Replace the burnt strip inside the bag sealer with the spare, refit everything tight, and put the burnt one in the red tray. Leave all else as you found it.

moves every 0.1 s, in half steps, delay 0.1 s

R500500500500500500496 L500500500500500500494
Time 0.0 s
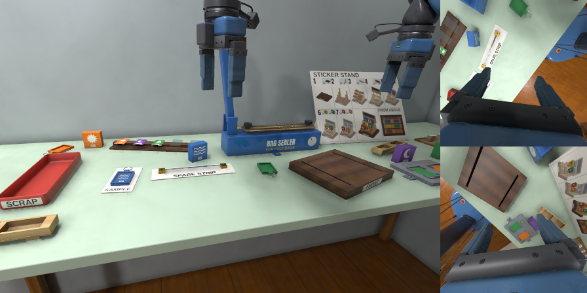C522 R617519403498600503525497597094e646485331 L501516370500600501554501416094e537471300

R490500494500496500500 L506504496500522502500
R473500487500490500487 L513512487498556504488
R451502478500480498500 L521518481496578504500
R428502469500472498483 L523520479494588504494
R410502462498464498500 L521520481494590502500
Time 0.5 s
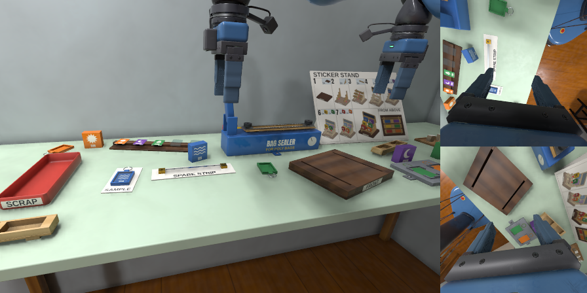C522 R609520400499600503514497599074e644485330 L504519367498600500512500401076e540473297

R398504459498458498489 L521520481494590502494
R392504455498456498500 L521520481492590502500
R392504455498458500492 L521520481492590502495
R400504459498462500500 L521520481492590500500
R414504464498466500497 L523520479490590500494
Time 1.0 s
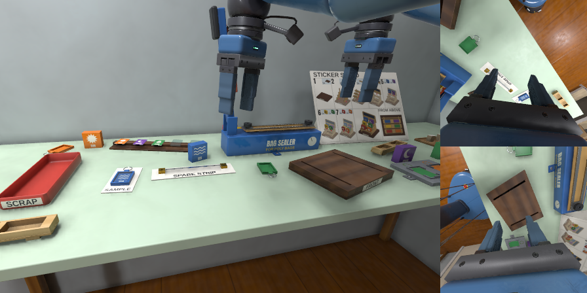C522 R578521387500600501472499596051e632483331 L510526362493600496427493432065e546478291

R435502471498474500500 L523520479490590500500
R457500482498482500500 L523520481490590500494
R478500491500490502500 L523520481488588501500
R492500496500496502500 L521518483486588501495
L521518483486584499500
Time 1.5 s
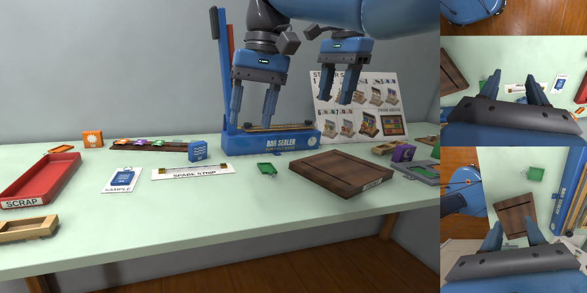C522 R567522383500600500457500591048e627481332 L516531356488599493401489511048e550481286

L519516483488576497500
L513512487492552498500
L506504496496522500500
hold
L500500500500500500500
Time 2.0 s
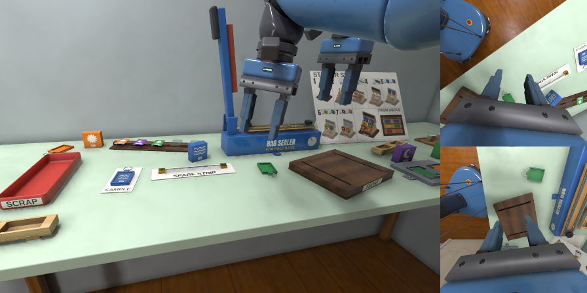C522 R567522383500600500458500591048e627481332 L519534354486599492413492549048e552483283

hold
B501500499
B505500495
B511500490
B516500486
B521499482
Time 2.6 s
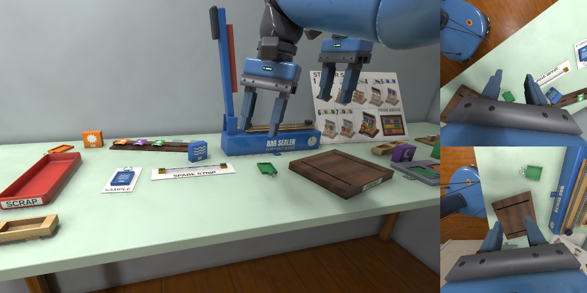C522 R569521387500600500460499592048e627481335 L520533359486599492415492551048e551483288

B525499478
B528499474
B530499472
B532499471
B533499470
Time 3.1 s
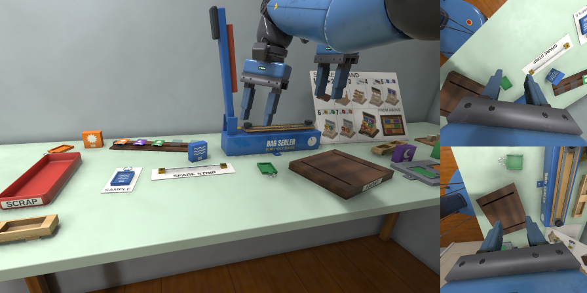C522 R574522406500600500469500595048e626481348 L522534383485599493420492559048e546483309

B533499469
B532499470
B530499472
B528499474
B526499477
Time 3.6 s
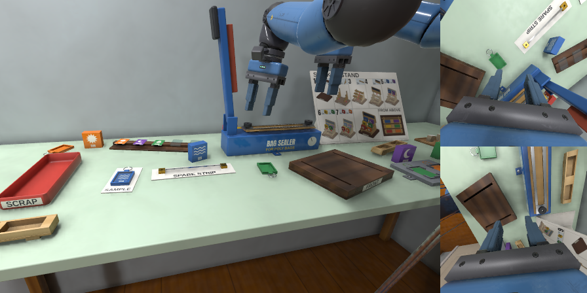C522 R582522426500600500480500598048e628481362 L528534409485599495427492568048e544483332

B522499480
B517500484
B512500488
B507500493
hold
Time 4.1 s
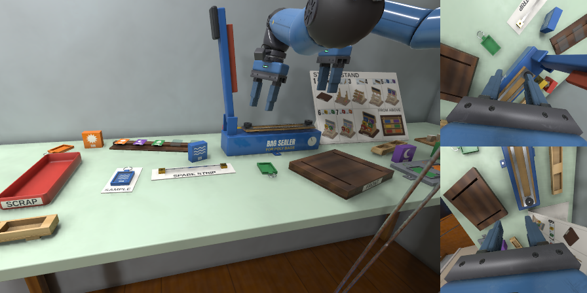C522 R587522435500600500486500599048e629481369 L532534421484599496431492572048e544483344

hold
hold
hold
hold
hold
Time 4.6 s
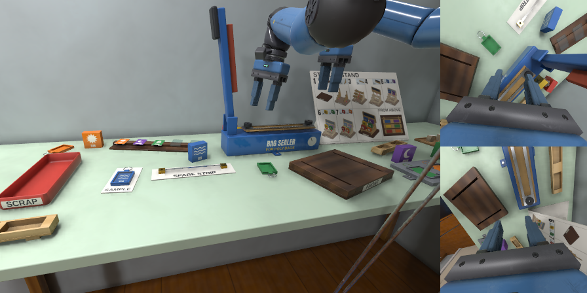C522 R587521434500600500486500599048e629481369 L532534420484599496431492572048e544483343

R497514512 L495510520
R493530522 L488518539
R490550539 L483526557
R486566551 L481534565
R484570553 L486534549
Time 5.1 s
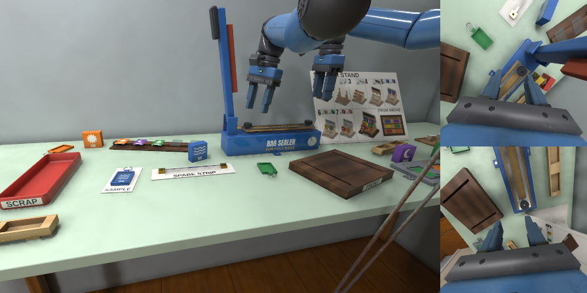C522 R585530441500600500486500599048e627479372 L530539430484599496431492572048e543479351

R486566547 L493530524
R491548528 L498518508
R496530510
R500514502
R500504500
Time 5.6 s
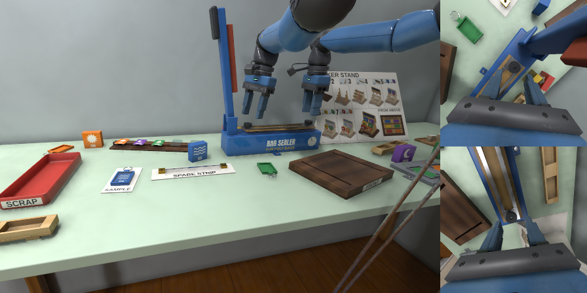C522 R582544449500600500486500599048e623473381 L528544436485599496431492572048e542475359

hold
hold
hold
hold
hold
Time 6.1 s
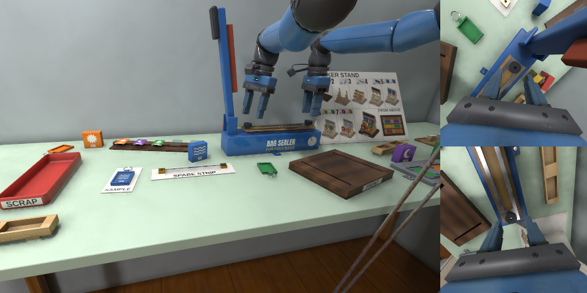C522 R582544449500600500486500599048e623473381 L528544435484599496431492572048e542475358

hold
hold
hold
hold
R502500498
hold
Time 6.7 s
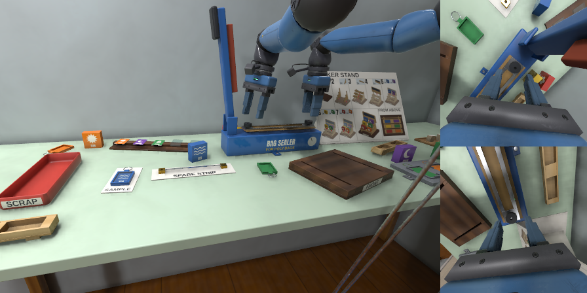C522 R582544449500600500486500599048e623473381 L528544435484599496431492572048e542475358

L500498498
R500498500
R500500500500500500493 L498500498500500498494
R498510496 L492508494
R498520494500500500490 L488516491500500500490
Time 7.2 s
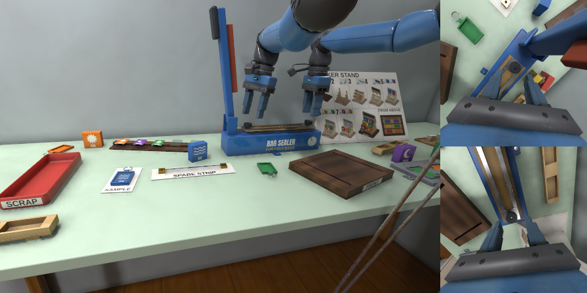C522 R583545449500600500486500599048e623473381 L528544435485599496431493572048e541476358

R498524494 L486526491
R498524496 L486530493
R498522496 L492526496
R500518498 L498518498
R500510500 L500508500
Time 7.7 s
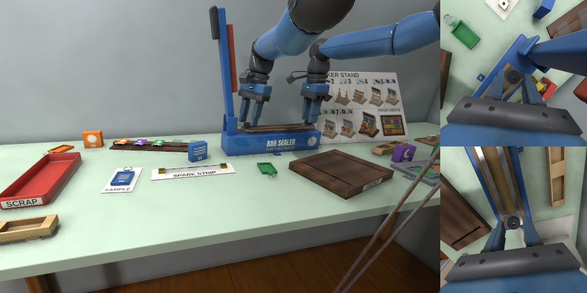C522 R582551448500600500486500599038e623473381 L525550433485599496431493572038e540476358

hold
hold
R502500498498500500480 L500500500500498500480
hold
R500500500500500500500
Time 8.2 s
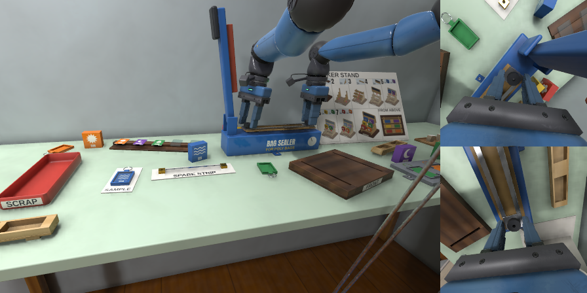C522 R582552448500600499486501599038e622473382 L525552433485599496430492571038e540475358

hold
hold
hold
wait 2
R500500500500450500500 L500498500508454502500
R500500500500402500500 L500498500516406503500
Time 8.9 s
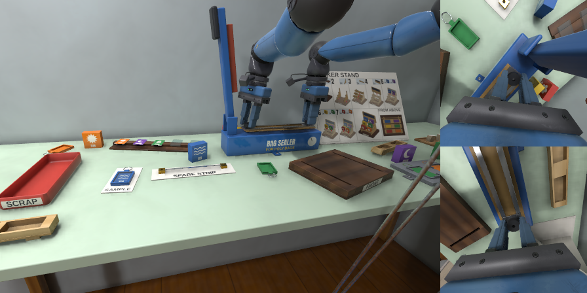C522 R582552448500600500486500599027e622473382 L525552433485599496430493571026e540475358

R500500500500384500500 L500498500518388507500
R500500500500384500500 L500498500516388509500
R500500500500384500500 L500498500516390507500
R500500500500384500500 L500500500516390507500
R500500500500382500500 L498500500516388507500
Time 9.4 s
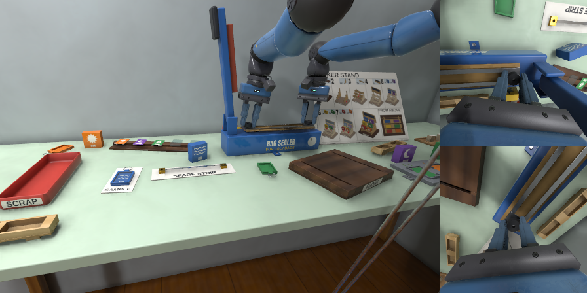C522 R582552448500600500404500529027e622472382 L525552433486599497406485471026e540476358

R500500500500382500500 L498500500518386505500
R500500500500384500500 L498500500518388505500
R502500500500384500500 L498500498518388505500
R502500500500382500500 L498500498518388505500
R502500500500382500500 L498500498518388505500
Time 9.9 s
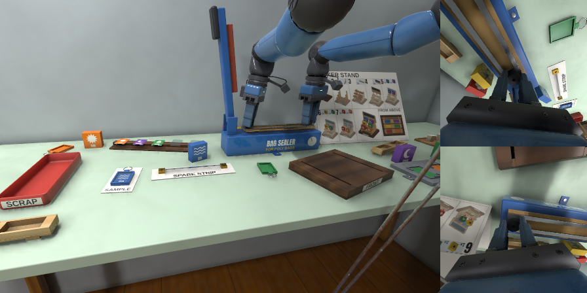C522 R582552448500600500432500427027e622473382 L525552433484599496481494402026e541476358

R500500500500384500500 L498500498518388505500
R500500500500384500500 L498500498518388505500
R500500500500382500500 L498498498518386505500
R500500500500390500511 L498498498518394505512
R502500500500428500500 L498498498514430505500
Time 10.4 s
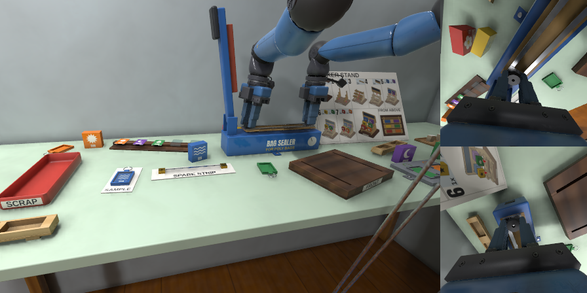C522 R582552448500600500524500403027e622473382 L525552433485599495569506428026e540475359

R500500500500466500500 L498498498508466506500
R500500500500488500500 L498498498504488504500
hold
hold
hold
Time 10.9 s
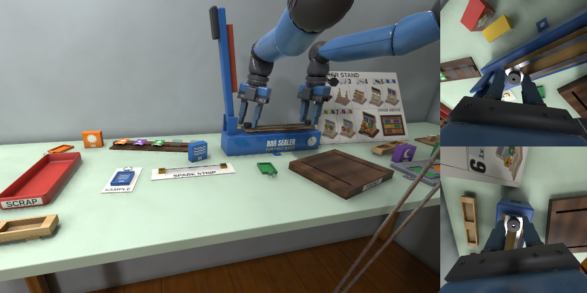C522 R582552448500600500557500418038e622473382 L524552433485599496589512457038e540476358

hold
hold
R500500500500550500500 L500500500492546498500
R502498500500598500500 L500498498486594497500
R502498500500616500500 L500498500484612495500
R500500498500616500500 L500500500482612495500
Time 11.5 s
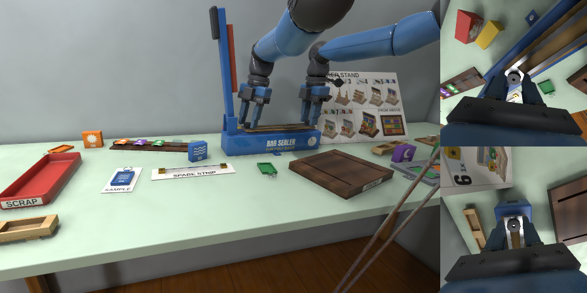C522 R582552448500600500523500403038e622473382 L524551433484599496569508428038e540476358

R500500498500616500500 L500498500482612497500
R500498500500616500500 L502500500484612497500
R500498500500618500500 L502500500484612495500
R500500500500618500500 L500498500482612495500
R500500498500616500500 L498498498482610495500
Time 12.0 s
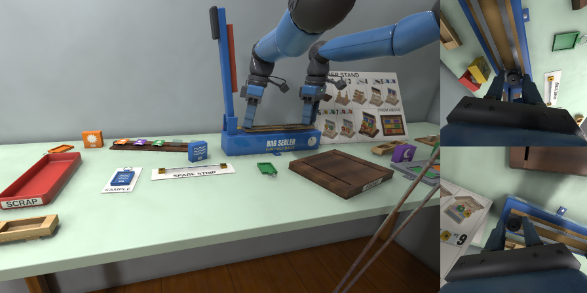C522 R582552448500600500423500436038e622473382 L525552433485599497470492405038e541476357

R500500500500616500500 L500500500484610495500
R500500500500616500500 L500500500484612495500
R500498500500616500500 L500500500482612497500
R500498498500616500500 L500500500482612497500
R500500500500618500500 L502498500484612495500
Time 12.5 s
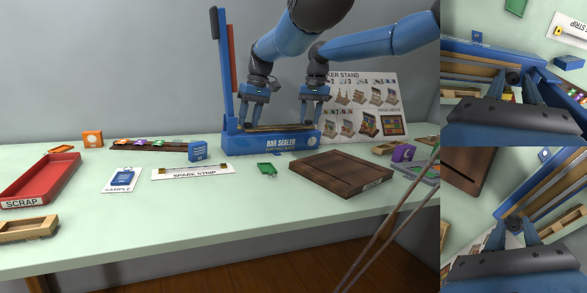C522 R582552448501600500413501549038e622472382 L524552433485599496402485492038e540476358

R500500500500618500500 L502498498484612495500
R500498500500610500480 L500500498484604497480
R500498498500572500500 L500500500490570498500
R500500498502534500500 L500500500496534498500
hold
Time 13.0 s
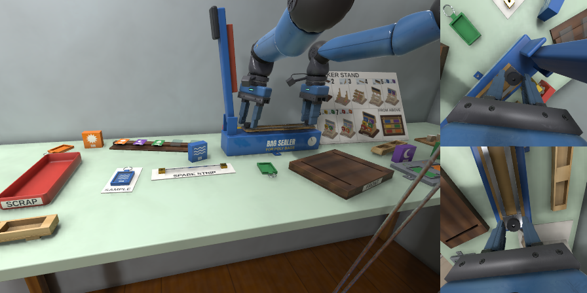C522 R582552448500600499481501598029e622472382 L525551433485599496427492568038e540476358

R500500500500494500500 L500498498500494500500
R500500500500450500500 L500498498506452502500
R502500500500406500500 L500498498514410503500
R502500500500388500500 L500498500516390507500
R502500500500384500500 L500500500518386507500
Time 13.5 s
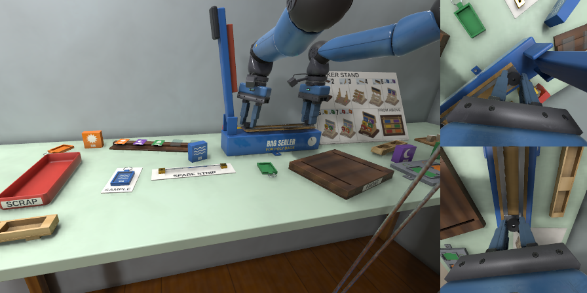C522 R582552448500600500451501587025e622473382 L525552433487599496411490544027e540476358

R500500500500382500500 L500500500518388509500
R500500500500384500500 L498500500518390509500
R500500500500384500500 L498500500516388509500
R500500500500384500500 L498500500514388507500
R500500500500382500500 L498500500516388507500
